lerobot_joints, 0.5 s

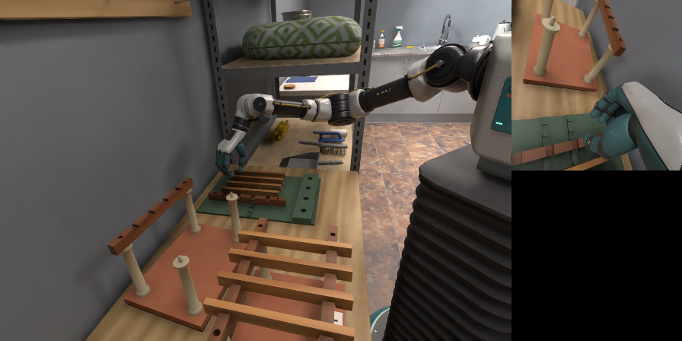R joints 21 60 83 74 -71 -18, 487 -539 149, -1 8 -100, 98 22 1, 26, tips 15 26 125, 21 67 125, 4 67 125, -12 68 122, -28 70 109. Torso joints 353. Base. Camera 747 239 583, -35 -81 -47, -90 44 -9
{"j1.pos": 20.7, "j2.pos": 60.1, "j3.pos": 82.7, "j4.pos": 73.9, "j5.pos": -70.9, "j6.pos": -18.4, "grip.pos": 27, "thumb_x.pos": 15.1, "thumb_y.pos": 26.2, "thumb_z.pos": 124.5, "index_x.pos": 20.8, "index_y.pos": 67.0, "index_z.pos": 125.2, "middle_x.pos": 3.6, "middle_y.pos": 67.2, "middle_z.pos": 125.4, "ring_x.pos": -12.2, "ring_y.pos": 67.9, "ring_z.pos": 121.9, "little_x.pos": -27.7, "little_y.pos": 70.1, "little_z.pos": 109.5, "t1.pos": 353.5, "forward.pos": 0.0, "left.pos": 0.0, "turn_left.pos": 0.0}

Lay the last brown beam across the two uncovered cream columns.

{"j1.pos": 21.8, "j2.pos": 57.9, "j3.pos": 75.6, "j4.pos": 81.9, "j5.pos": -76.6, "j6.pos": -45.8, "grip.pos": 27, "thumb_x.pos": 15.0, "thumb_y.pos": 26.3, "thumb_z.pos": 124.5, "index_x.pos": 20.8, "index_y.pos": 66.6, "index_z.pos": 125.2, "middle_x.pos": 3.6, "middle_y.pos": 67.2, "middle_z.pos": 125.4, "ring_x.pos": -12.2, "ring_y.pos": 67.4, "ring_z.pos": 121.9, "little_x.pos": -28.0, "little_y.pos": 69.8, "little_z.pos": 109.5, "t1.pos": 353.5, "forward.pos": 0.0, "left.pos": -0.1, "turn_left.pos": 0.0}
